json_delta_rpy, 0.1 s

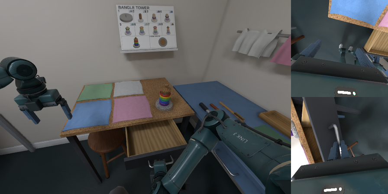R 341 -149 727, 68 -31 -67, -71 -1 -71, 10. L 502 284 981, 0 0 -100, 0 -100 0, 110. Base. Head -12 35. Camera 116 -19 1306, 80 -17 -57, -21 -98 0

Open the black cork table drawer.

{"right": {"position": {"x": -2.5, "y": 0.0, "z": 0.0}, "grip": 0.07}}
